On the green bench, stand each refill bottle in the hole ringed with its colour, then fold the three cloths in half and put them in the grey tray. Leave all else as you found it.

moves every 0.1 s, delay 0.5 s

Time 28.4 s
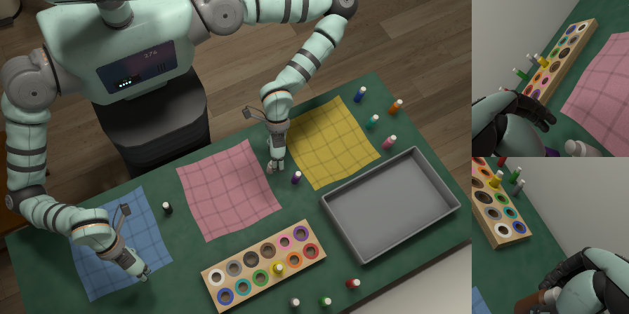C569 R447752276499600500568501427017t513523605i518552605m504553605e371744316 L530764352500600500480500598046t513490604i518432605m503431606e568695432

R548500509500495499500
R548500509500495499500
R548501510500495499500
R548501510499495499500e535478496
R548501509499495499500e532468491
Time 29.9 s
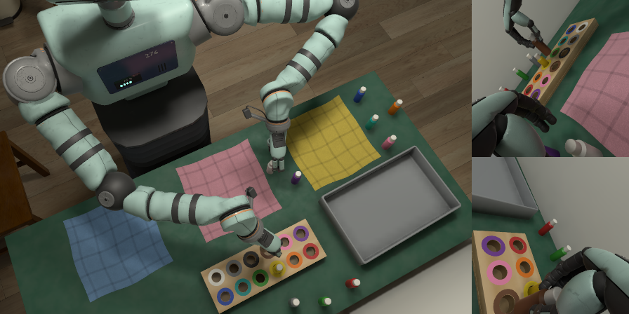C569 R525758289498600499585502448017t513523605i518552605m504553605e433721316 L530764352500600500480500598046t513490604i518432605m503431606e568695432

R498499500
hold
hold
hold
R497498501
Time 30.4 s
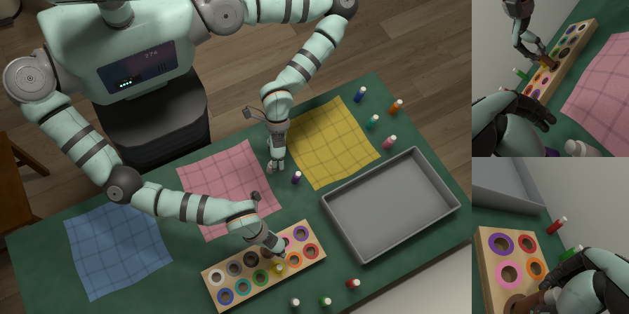C569 R527767290499600499586501448017t513523605i518552605m504553605e435722319 L530764352500600500480500598046t513490604i518432605m503431606e568695432

R496498500
hold
hold
R499501501
R500503501
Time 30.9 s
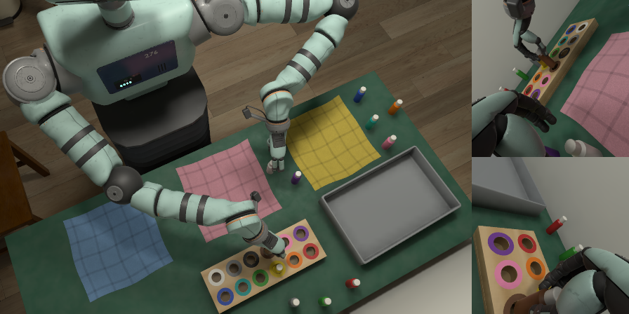C569 R527767290499600499586501448017t513523605i518552605m504553605e435722319 L530764352500600500480500598046t513490604i518432605m503431606e568695432

R500505501
R499507501
R498508501
R498508501e502498500
R498507501e502496499
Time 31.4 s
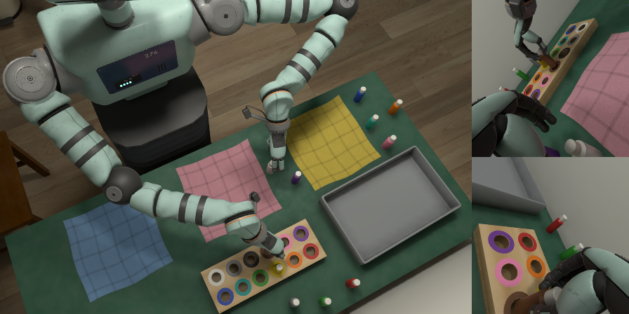C569 R527768289499600499586501448017t513523605i518552605m504553605e435723319 L530764352500600500480500598046t513490604i518432605m503431606e568695432

R498505500e502496499
R498502500
hold
hold
Rt501509498i499495499m500496499
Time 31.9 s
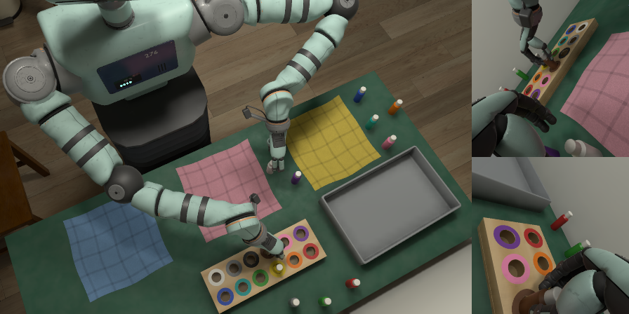C569 R527773290499600499586501448017t513523605i518552605m504553605e435723320 L530764352500600500480500598046t513490604i518432605m503431606e568695432

Rt500503499i500498499m500499499
Rt500499500i500501500m500501500
Rt500499500i500501500m500501500
Rt500498500i500502500m500502500
Rt500498500i500503500m500503500
Rt500495500i500507500m500506500
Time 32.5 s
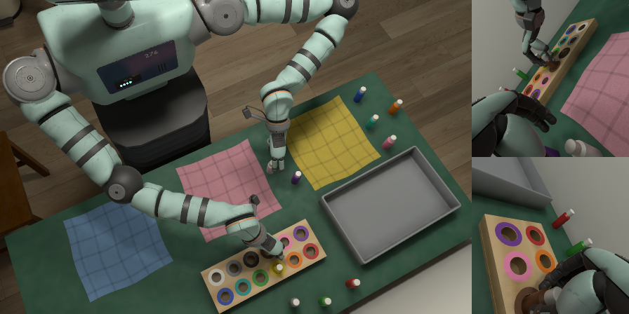C569 R527774289499600499586501448017t513523605i518552605m504553606e435722319 L530764352500600500480500598046t513490604i518432605m503431606e568695432

Rt500494500i500510500m500508500
Rt500496500
Ri500504500
hold
hold
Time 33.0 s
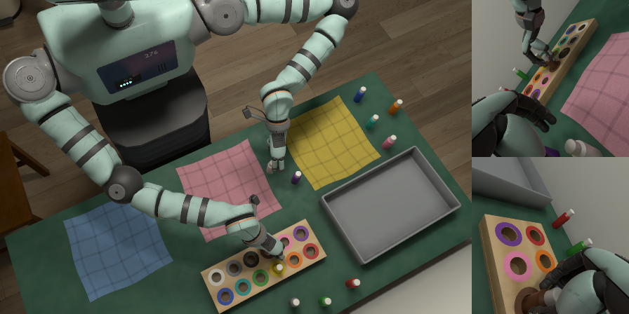C569 R527774289499600499586501448022t513520605i518554605m504555606e436722319 L530764352500600500480500598046t513490604i518432605m503431606e568695432

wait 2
R498494501
R498488501
R498480501
R498473501
R496469502
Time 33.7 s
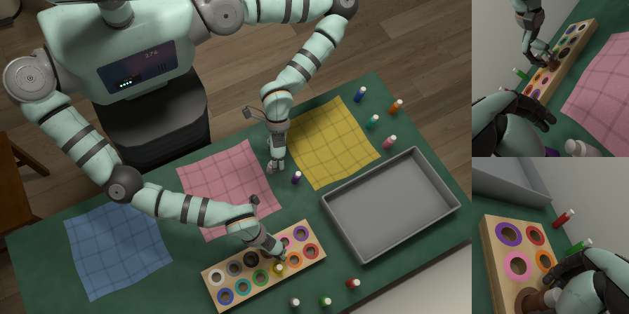C569 R527774289499600499586501448036t513515605i518563606m504563606e436722319 L530764352500600500480500598046t513490604i518432605m503431606e568695432

R491469504
R479476508
R467485513t500499500i500502500m500502500
R458493517500499500500t500495500i500505500m500505500
R454498519
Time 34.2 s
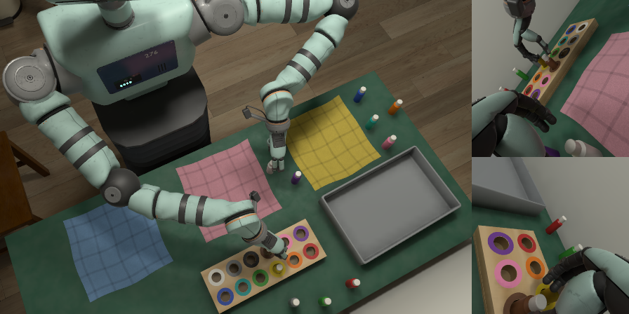C569 R526765290499600499586501448036t513515605i518563606m504563606e434721317 L530764352500600500480500598046t513490604i518432605m503431606e568695432

R452500520501499501500e459518492
R453501520501499501500
R453501520501499501500
R453501519501499500500
R452500519501499500500
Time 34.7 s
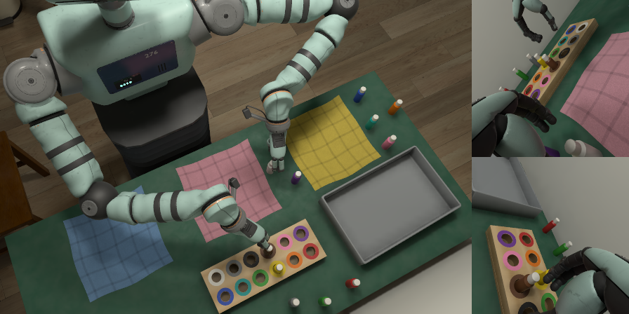C569 R511756296500600499586500449041t513513605i518566606m504566606e421727311 L530764352500600500480500598046t513490604i518432605m503431606e568695432

R452500520501499501500
R452501520501499501500
R453501520501499501500
R455501519501499501500
R459502517
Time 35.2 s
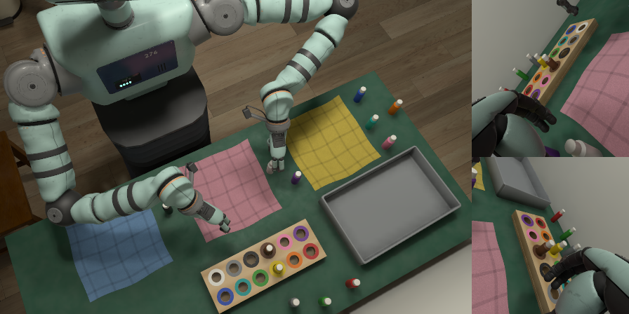C569 R486757306500600499587499450046t513510605i518568606m504568606e398736309 L530764352500600500480500598046t513490604i518432605m503431606e568695432

R468508513501499501500
R478513510
R488514506
R495511502500500500500
R499505500
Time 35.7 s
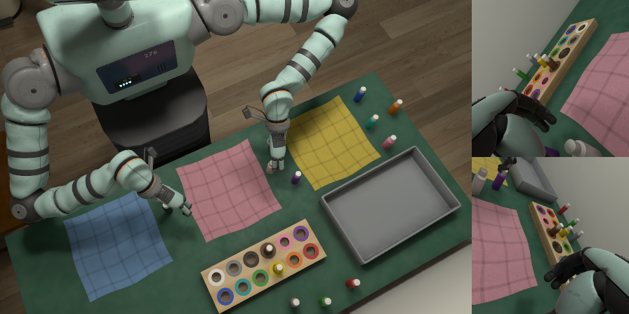C569 R461757317500600499588499452046t513510605i518568606m504568606e375739311 L530764352500600500480500598046t513490604i518432605m503431606e568695432

hold
R499499501
R499499501
hold
hold
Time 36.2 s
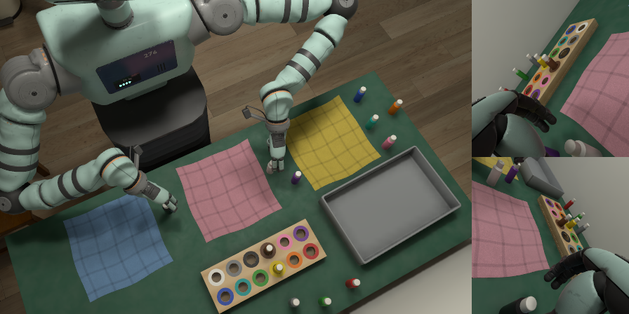C569 R453764320500600500588500452046t513510605i518568606m504568606e363741317 L530764352500600500480500598046t513490604i518432605m503431606e568695432

R500499500
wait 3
R500502500
R500507500
R500513500
R500517500
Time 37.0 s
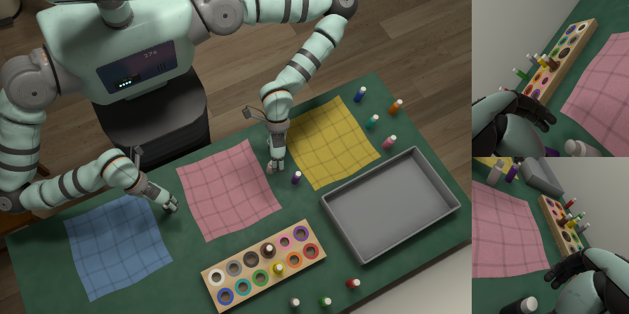C569 R453764320500600500588500452046t513510605i518568606m504568606e363742317 L530764352500600500480500598046t513490604i518432605m503431606e568695432

R499519501
R499518501
R499514501
R500509501
hold
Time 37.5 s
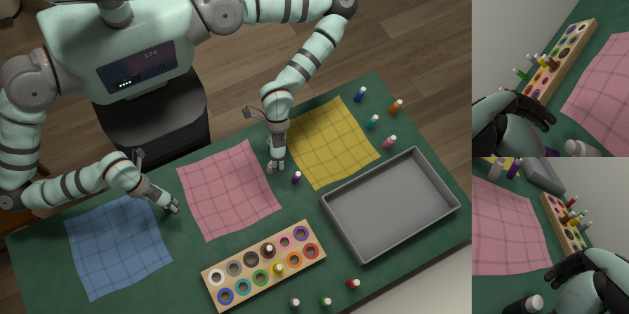C569 R454769319500600500588500452046t513510605i518568606m504568606e362743319 L530764352500600500480500598046t513490604i518432605m503431606e568695432

hold
hold
R499499500t500506500i500495500m500495500
hold
R499499501500499500500t500506500i500495500m500494500
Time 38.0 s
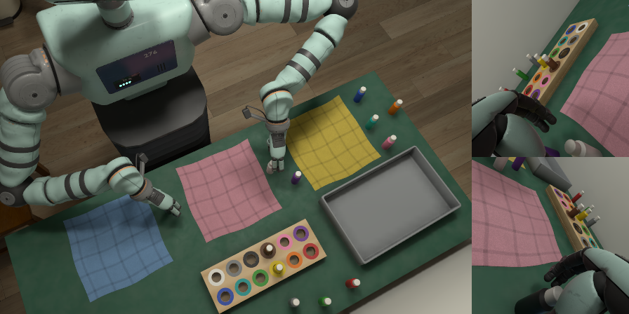C569 R454777320500600500588500452046t513510605i518568606m504568606e361746323 L530764352500600500480500598046t513490604i518432605m503431606e568695432

R499498501t500505500i500494500m500494500
Rt500504500i500494500m500494500
Rt500505500i500494500m500494500
Rt500505500i500494500m500494500
Rt500505500i500494500m500494500
Rt500505500i500494500m500494500
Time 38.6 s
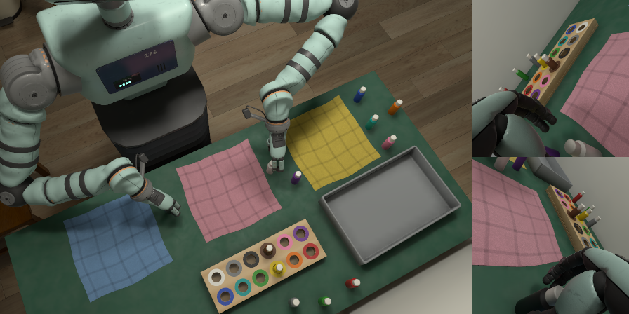C569 R454777320500600500588500453035t513516605i518563606m504563606e360746323 L530764352500600500480500598046t513490604i518432605m503431606e568695432

Rt500501500i500494500m500499500
Rt500503499i500498499m500498499
Rt500508497i499496498m500497498
Rt501512496i499495497m500496498
Rt500510498i499495499m500497499
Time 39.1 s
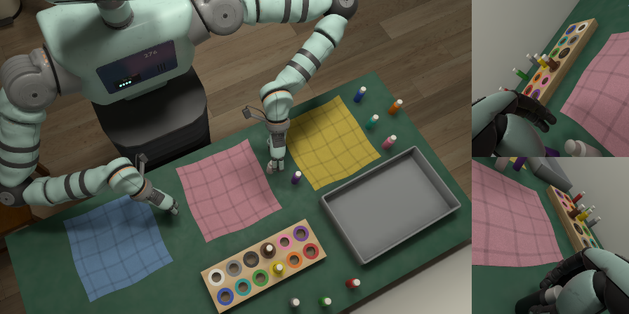C569 R454777320500600500588500453020t513522605i518554606m504554606e360745323 L530764352500600500480500598046t513490604i518432605m503431606e568695432

Ri500495499
Rt500508499
Rt500508498
hold
hold
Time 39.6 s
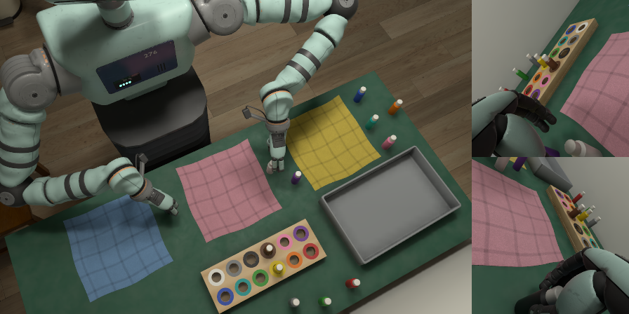C569 R454777320500600500588500453018t513523604i518553605m503553605e360745323 L530764352500600500480500598046t513490604i518432605m503431606e568695432

R499494500
R499488500
R499480501
R501474500
R508470495500501500500
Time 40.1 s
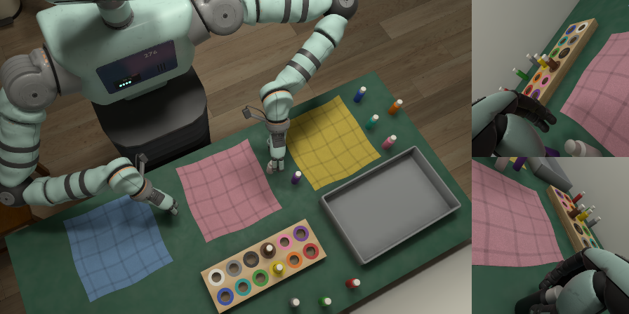C569 R454777320500600500588500453018t513523605i518553606m503553606e360745323 L530764352500600500480500598046t513490604i518432605m503431606e568695432

R517472490
R528480484500501500500
R537489478500502499500
R541494476500503499500
R542496476499503500500t500510498i499494498m500496498
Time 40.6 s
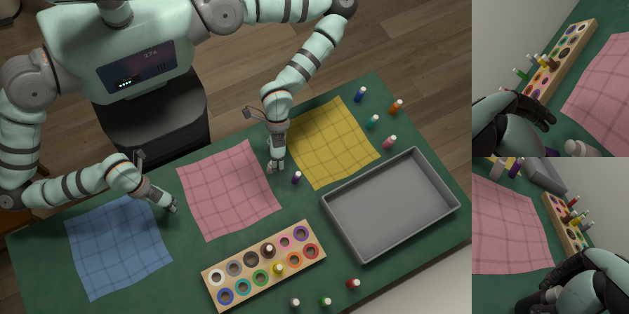C569 R455768319500600500588500453018t513523604i518553606m503553606e362743319 L530764352500600500480500598046t513490604i518432605m503431606e568695432

R543496476499503499500t501511497i499493497m500495498
R542496475499503499500
R542496474499503499500i500493498
R542496475499503499500
R542496475499503499500t500511497
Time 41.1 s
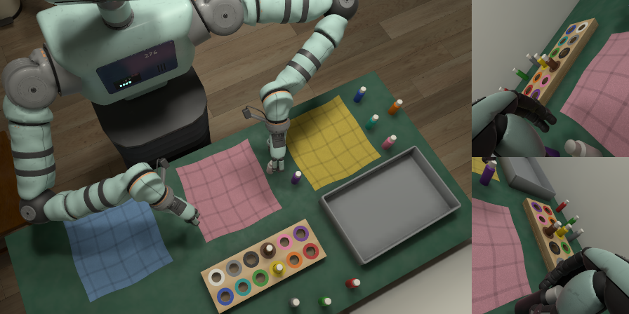C569 R473760308500600501586501450018t513523604i518553606m503553606e380740311 L530764352500600500480500598046t513490604i518432605m503431606e568695432

R541496475499503499500
R537500478
R531505481499502498500
R521512486
R511518492
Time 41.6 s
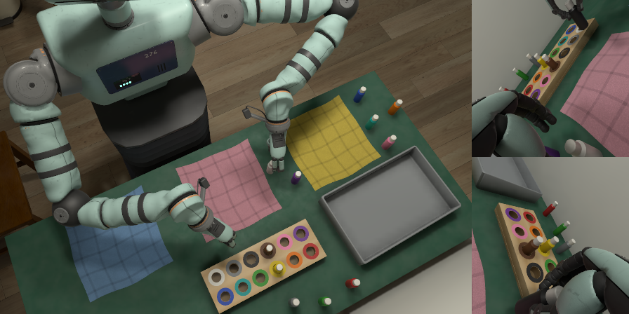C569 R497759294499600500583501445017t513523604i518552605m503553605e403734308 L530764352500600500480500598046t513490604i518432605m503431606e568695432

R504517496
R500512499
Rt500509497i499494498
R498501501t500508499i499495499m501496499
hold
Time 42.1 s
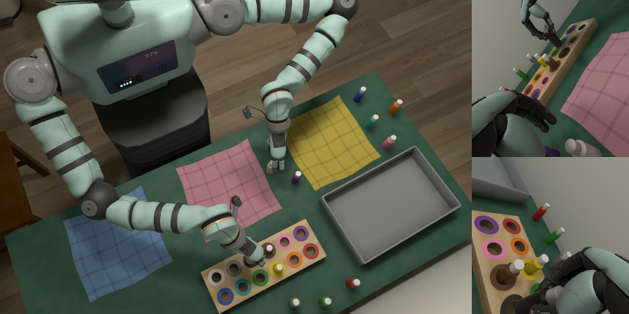C569 R514763284500600500582500442017t513523604i518552605m503553605e421726310 L530764352500600500480500598046t513490604i518432605m503431606e568695432

hold
Rt500509498
hold
R498498500
hold
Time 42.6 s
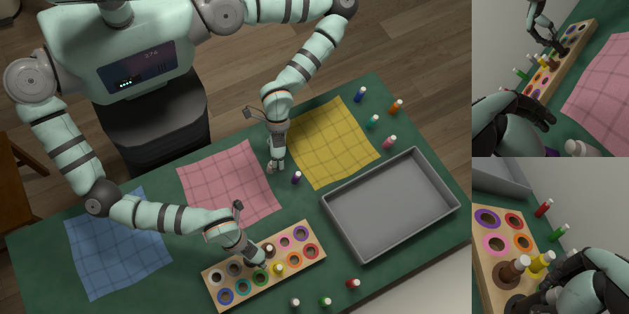C569 R515768283501600500582499442018t513522605i518552605m503553606e423727312 L530764352500600500480500598046t513490604i518432605m503431606e568695432

R498498501
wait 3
R499500500501500501500
R499503499502500502500
R499506500
R499507501
R498508500
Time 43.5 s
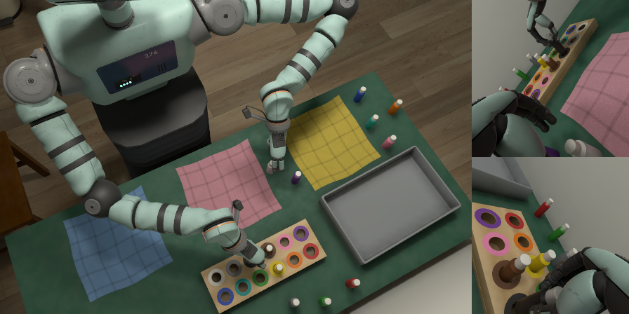C569 R515768283501600500582499442018t513523605i518552606m504553606e422727312 L530764352500600500480500598046t513490604i518432605m503431606e568695432

R498508500
R498507501
R499505501
R499502500
hold
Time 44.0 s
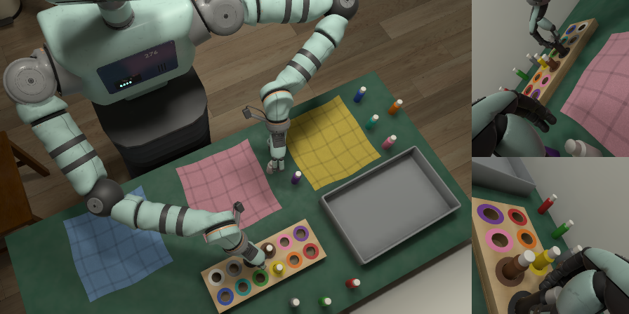C569 R515771283499600502582502442018t513523605i518552606m504553606e424727313 L530764352500600500480500598046t513490604i518432605m503431606e568695432

hold
Rt500506499i500496499m500497499
Rt500502500i500499500m500499500
Rt500499500i500501500m500501500
Rt500499500i500501500
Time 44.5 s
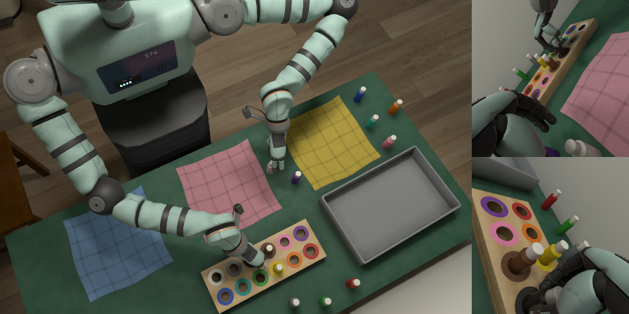C569 R515775283499600501582502442018t513523605i518552606m504553606e424728314 L530764352500600500480500598046t513490604i518432605m503431606e568695432

Rt500498500i500502500m500502500
Rt500498500i500503500m500503500
Rt500495500i500507500m500506500
Rt500493499i500510499m500509499
Rt500496499i500507499m500507499
hold
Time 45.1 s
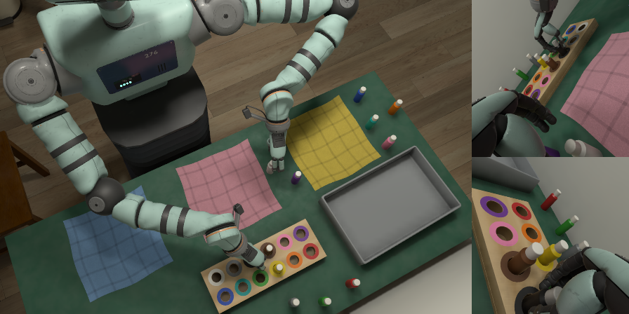C569 R515775283499600501582502442021t513521605i518553606m504554606e424728314 L530764352500600500480500598046t513490604i518432605m503431606e568695432

Ri500501500m500501500
hold
hold
hold
R498494501
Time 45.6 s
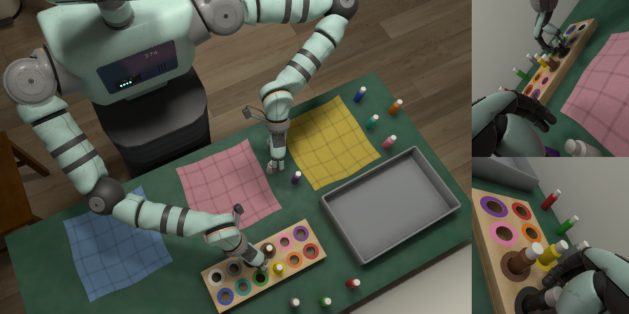C569 R515775283499600501582502442035t513515605i518562605m503563605e424728314 L530764352500600500480500598046t513490604i518432605m503431606e568695432

R498487501
R499479501
R499472501
R497467501
R494465501
R484468501500501500500
R473474501
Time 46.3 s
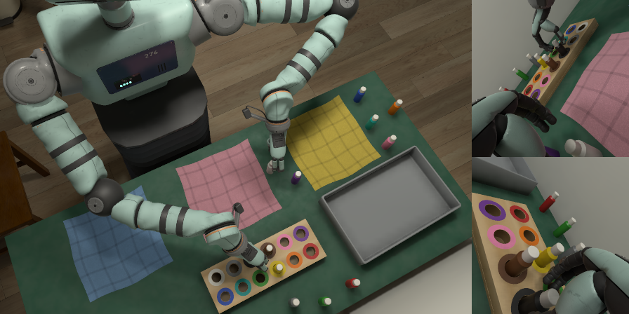C569 R515771283499600501582501442036t513515604i518564605m503564605e423728313 L530764352500600500480500598046t513490604i518432605m503431606e568695432

R461483501500502500500
R451491502500503500500e459510489
R447495503500503501500
R447497503500503501500
R447497502501503501500
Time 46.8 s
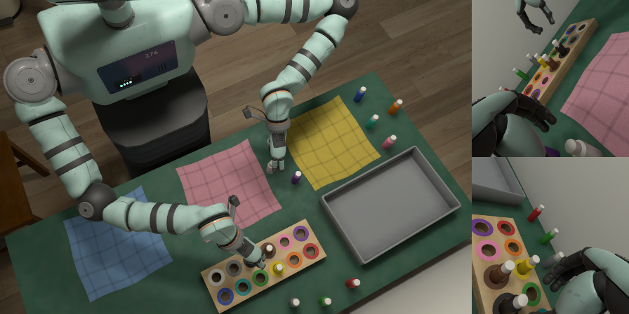C569 R510755283499600501581501441036t513515604i518564605m503564605e421724309 L530764352500600500480500598046t513490604i518432605m503431606e568695432

R446496502501503501500
R446497503500504501500
R447497503500504500500
R447497502501503500500
R446497502501503501500
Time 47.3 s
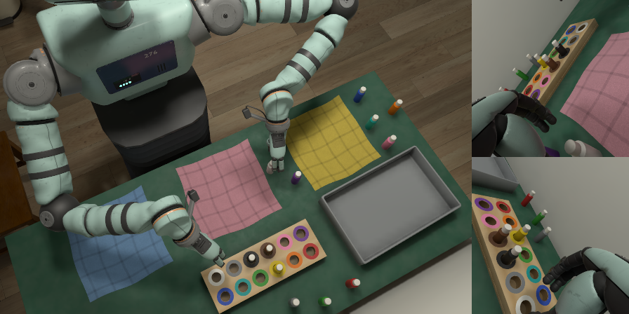C569 R484751284500600500578500437036t513515604i518564605m503564605e398730304 L530764352500600500480500598046t513490604i518432605m503431606e568695432

R446497502500503501500
R447496502500503501500e451492517
R447496503501503500500e451490521
R447497503501504500500e451486524
R449497503500504501500e453483527
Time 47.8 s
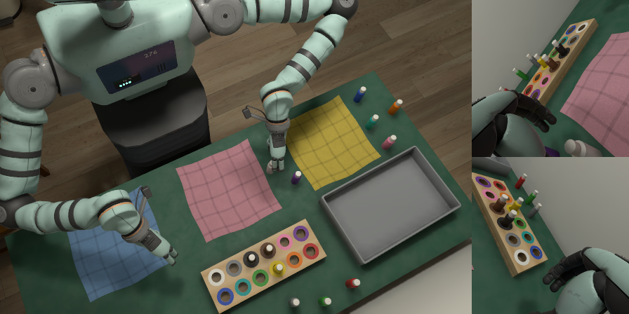C569 R456749285500600500574500432036t513515604i518564605m503564605e371731306 L530764352500600500480500598046t513490604i518432605m503431606e568695432

R451497502500503501500e457481530
R458497502e465483528
R466497502500502500500e474487524
R477498501
R485498501500501501500
